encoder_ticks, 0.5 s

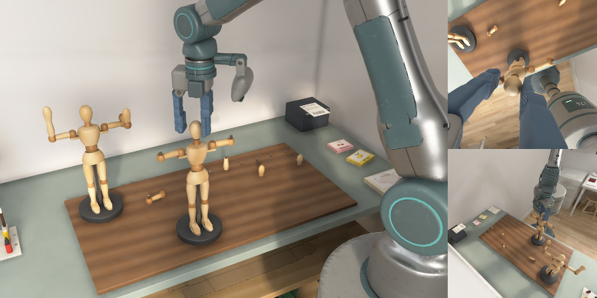R joints -33 23 101 0 58 -120, 472 283 312, -2 -2 -100, -46 -89 2, 42. Torso joints 269. Camera -488 466 844, 83 -20 -51, -23 -97 0
1675,2305,3194,2045,2707,684,42,269

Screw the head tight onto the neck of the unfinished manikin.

1675,2303,3196,2043,2701,635,42,269
